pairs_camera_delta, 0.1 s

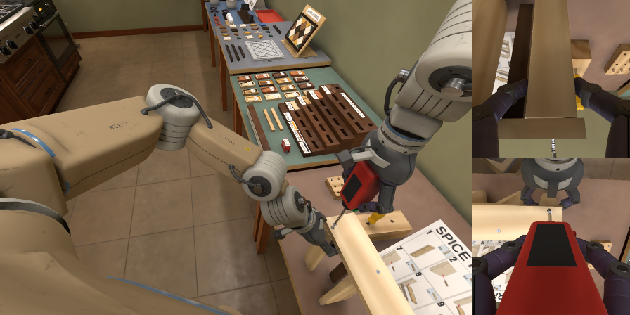R 233 72 443, -1 66 76, -18 -74 64, 34, tips 0 -27 145, 0 24 145. L 234 200 583, 62 46 64, -16 -72 68, 37, tips 0 28 145, 0 -26 146. Base. Camera 787, 0 -67 -74

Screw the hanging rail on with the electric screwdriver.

R: position x=+0 y=+2 z=+0 rotation rx=-0.2 ry=+0.2 rz=-0.1 grip=-15 thumb thumb_x=+0 thumb_y=+40 thumb_z=-20 index index_x=+0 index_y=-52 index_z=-34 | L: position x=-1 y=+2 z=+2 rotation rx=+0.0 ry=-0.2 rz=+0.1 grip=-14 thumb thumb_x=+0 thumb_y=-39 thumb_z=-19 index index_x=+0 index_y=+55 index_z=-37 | base forward=+0 left=+0 turn_left=+0.0
